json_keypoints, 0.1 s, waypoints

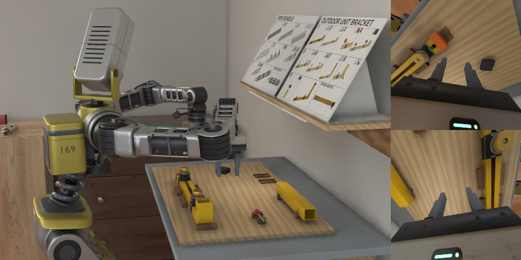R 418 -177 914, -1 -5 -100, -98 19 0, 48. L 411 91 916, -1 0 -100, 86 50 -1, 43. Base. Camera -268 -1788 1431, 33 92 -21, 94 -34 -1
{"right": {"points": [419.2, -171.5, 1033.7, 451.5, -183.5, 913.8, 384.6, -170.8, 913.9]}, "left": {"points": [411.6, 90.9, 1035.9, 438.1, 106.5, 915.7, 383.7, 74.7, 916.1]}, "base": [0.0, 0.0, 0.000]}

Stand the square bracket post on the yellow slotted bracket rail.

{"right": {"points": [455.4, -178.4, 1023.0, 485.5, -222.8, 909.5, 412.5, -210.1, 909.3]}, "left": {"points": [411.4, 91.2, 1035.9, 438.1, 106.7, 915.7, 383.8, 74.7, 916.1]}, "base": [-0.2, 0.0, 0.000]}
